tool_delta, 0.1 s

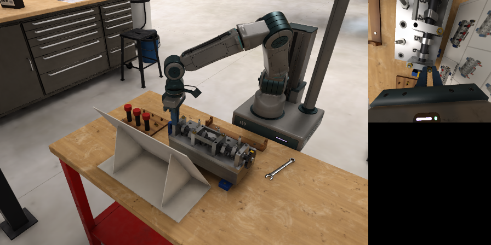R -34 614 873, 0 100 0, -34 0 -94, 12. Base. Camera 783, 0 58 81, 100 0 0

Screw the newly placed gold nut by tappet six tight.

R500499498500499559488 B500500500
